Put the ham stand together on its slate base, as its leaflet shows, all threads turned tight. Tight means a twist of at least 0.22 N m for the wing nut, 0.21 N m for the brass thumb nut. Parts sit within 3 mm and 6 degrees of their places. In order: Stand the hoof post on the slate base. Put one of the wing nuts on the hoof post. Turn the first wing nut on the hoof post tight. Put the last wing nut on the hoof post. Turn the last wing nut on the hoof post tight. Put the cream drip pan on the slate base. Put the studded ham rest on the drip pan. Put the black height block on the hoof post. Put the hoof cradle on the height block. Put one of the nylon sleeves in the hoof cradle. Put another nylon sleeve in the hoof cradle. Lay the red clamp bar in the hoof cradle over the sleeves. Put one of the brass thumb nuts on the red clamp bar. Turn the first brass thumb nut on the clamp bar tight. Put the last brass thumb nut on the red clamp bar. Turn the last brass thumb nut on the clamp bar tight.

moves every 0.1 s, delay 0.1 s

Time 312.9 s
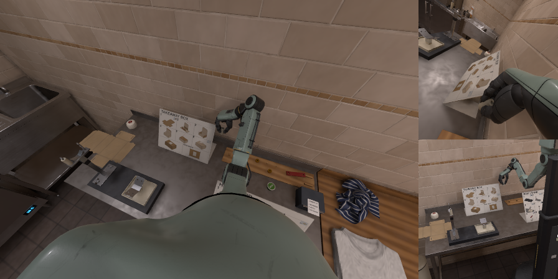C553 R518660389494600497413496548009t519540648i531567650m508570649r487552568e527641306 E524553

R449482504501498501500m500496498
R448483502501498501500
R448484500501498500500t501512497i498494498m500495498
R447485499t501510497i498495498
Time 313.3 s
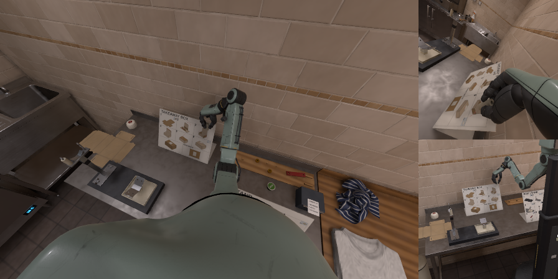C553 R495653390493600499411495545009t519540648i531566650m508570649r487552568e518641308 E524553

R447487497502499500500
R447488496502499499500i499494498
R447489494502499499500
R446489493502499499500
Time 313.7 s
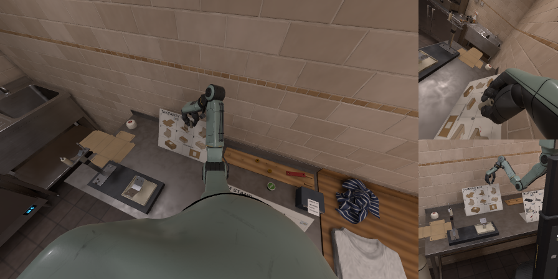C553 R471647389495600501410496544009t519540648i531567650m508570650r487552568e506641310 E524553

R446490492502500498500
R447491491502500498500
R447492490502500499500
R447492489503500499500
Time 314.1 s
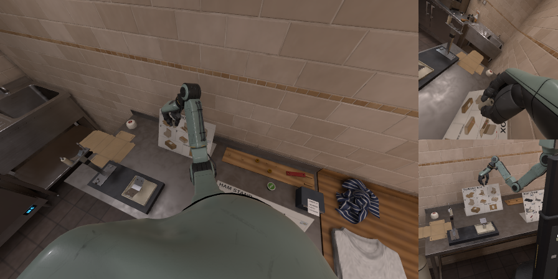C553 R448643385499600503410497544009t519540648i531566650m508570650r487552568e493640310 E524553

R447492488503500498500
R447493486502500498500t502510498
R447494486502500499500
R448494486502501499500t502511497m500495497
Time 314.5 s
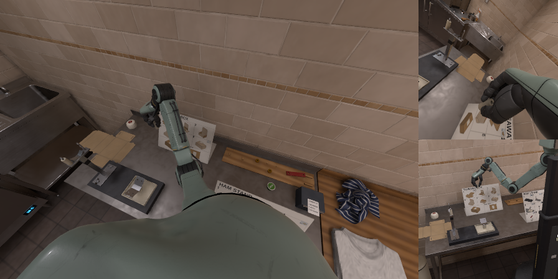C553 R424640380502600507410499544009t519540649i531566650m508570650r487552568e479638308 E524553

R448494485502501499500
R448494484502500499500t501512496i498493497m500494497
R448494484502501499500t501514496i498492497
R447494485502501499500
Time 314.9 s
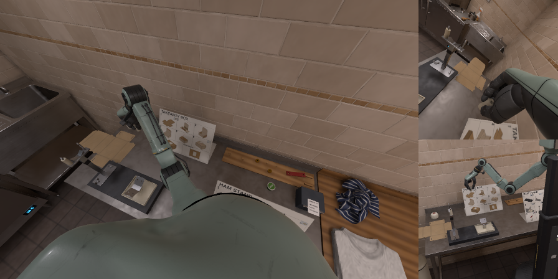C553 R401637374504600509411500545009t520540648i531566650m508570649r487552568e466635305 E524553

R447495485502501499500
R448494485502501499500m500493497
R448494485502501499500
R448494486502502499500
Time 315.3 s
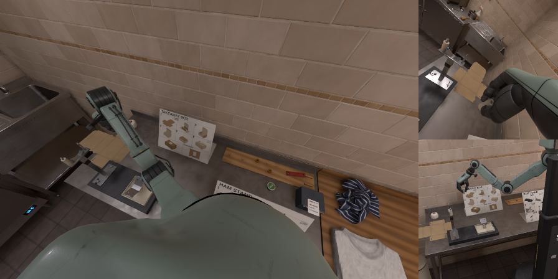C553 R378635368507599511411501546008t519540649i531566650m508570649r487552568e452628301 E524553

R448494485502502500500
R448494484502502500500
R448494482503501499500
R449493481504501499500
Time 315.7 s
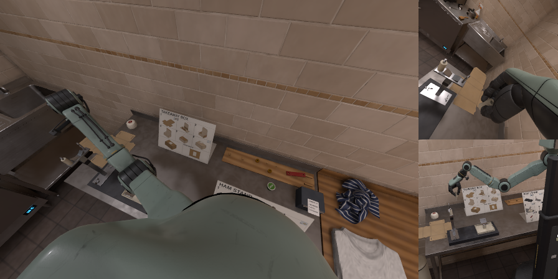C553 R354632361510599513413502549008t519540649i531566650m508570649r487552568e438618297 E524553

R454494481504501500500t502515495
R460495482503501500500
R474501488
R487507494502500501500
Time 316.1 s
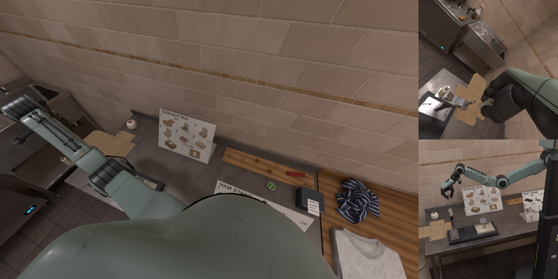C553 R335630353512598517414502550008t520541648i531566650m508570649r487552568e426606291 E524553

R496508499
Rt502509498i498494498m500495499r500500499
hold
R501500500
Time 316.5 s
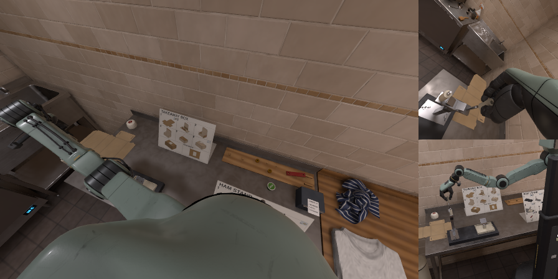C553 R333632352511598518414501550009t520540649i531567650m508570650r487552567e424605290 E524553

Rm499496498
hold
R501500500499500501500
R501502500499500503500
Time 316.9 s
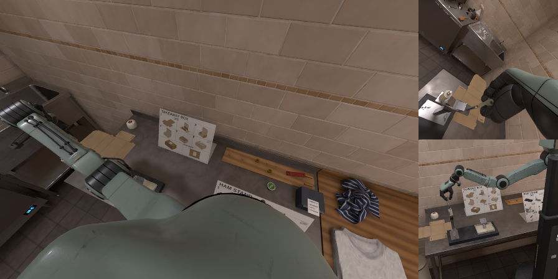C553 R333633352511598518414501550009t520540649i531567650m508569649r487552567e424605290 E524553

R501503500499499504500
R501504499499499503500
R501504500499500502500
R500505499
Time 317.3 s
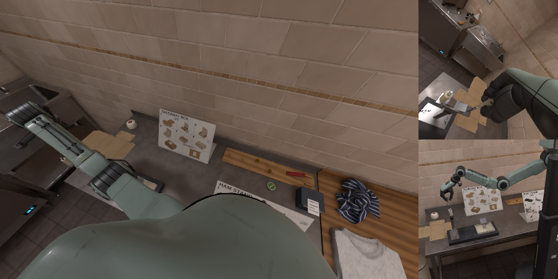C553 R333634352506598516413497550009t520540649i531567650m508569649r487552567e426608290 E524553

R500505500
R500506500
R500506500t501511497
R500505499
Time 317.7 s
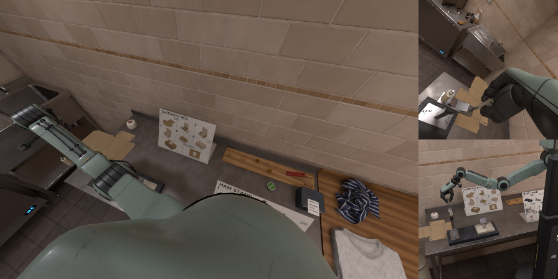C553 R333637352506599516413497550009t520540649i531567650m508569649r487552567e427610290 E524553

R500505499
R500505500
R501505500
R501505500
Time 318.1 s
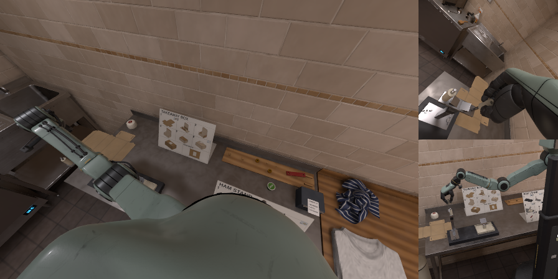C553 R333639352506599516413497550009t520540649i531567650m508569649r487552567e427611289 E524553

R501506500
R500506500
R500505500
R500505500
